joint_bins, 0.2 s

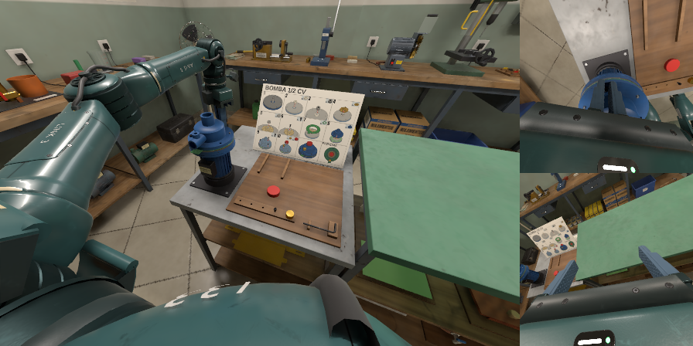R joints 104 120 -36 111 -63 93 10, 214 -502 483, 86 4 -50, -3 -99 -14, 110. L joints 99 37 -91 48 -88 98 -17, 602 357 209, 0 0 -100, -48 -88 0, 9. Torso joints 321. Base. Head 20 42. Camera 107 29 495, 69 26 -68, 35 -94 0

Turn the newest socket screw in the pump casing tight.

128 128 128 128 128 128 128 255 127 129 130 130 128 128 90 44 128 128 128 128 128 128
